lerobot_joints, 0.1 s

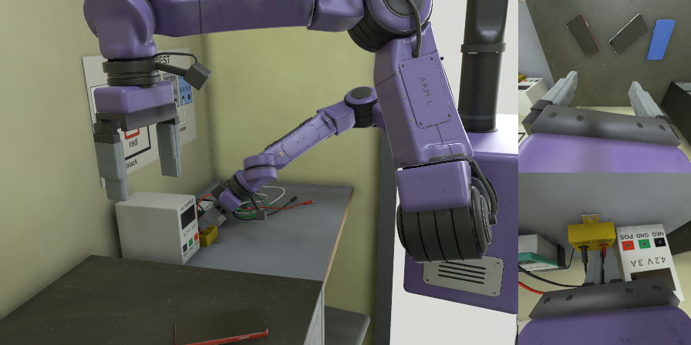R joints 104 27 61 91 44 42 -123, 661 -43 59, 68 28 -67, -38 93 0, 8. L joints 165 -15 -42 92 54 -105 -8, 422 406 340, 0 0 -100, 0 100 0, 94. Torso joints 737. Base. Camera 22 838 512, 45 -85 -29, -89 -46 -5
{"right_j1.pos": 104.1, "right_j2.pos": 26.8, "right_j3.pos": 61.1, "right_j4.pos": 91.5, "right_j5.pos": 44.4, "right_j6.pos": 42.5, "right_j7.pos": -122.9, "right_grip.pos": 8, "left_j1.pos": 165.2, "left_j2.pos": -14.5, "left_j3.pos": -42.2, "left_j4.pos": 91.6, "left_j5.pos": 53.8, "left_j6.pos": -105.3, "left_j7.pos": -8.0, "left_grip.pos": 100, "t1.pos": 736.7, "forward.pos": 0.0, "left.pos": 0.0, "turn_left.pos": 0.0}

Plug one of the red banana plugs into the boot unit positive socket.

{"right_j1.pos": 102.9, "right_j2.pos": 25.3, "right_j3.pos": 60.4, "right_j4.pos": 89.2, "right_j5.pos": 46.6, "right_j6.pos": 41.9, "right_j7.pos": -124.5, "right_grip.pos": 0, "left_j1.pos": 164.6, "left_j2.pos": -14.2, "left_j3.pos": -42.1, "left_j4.pos": 90.7, "left_j5.pos": 53.9, "left_j6.pos": -105.5, "left_j7.pos": -7.6, "left_grip.pos": 100, "t1.pos": 736.1, "forward.pos": 0.0, "left.pos": 0.0, "turn_left.pos": 0.0}
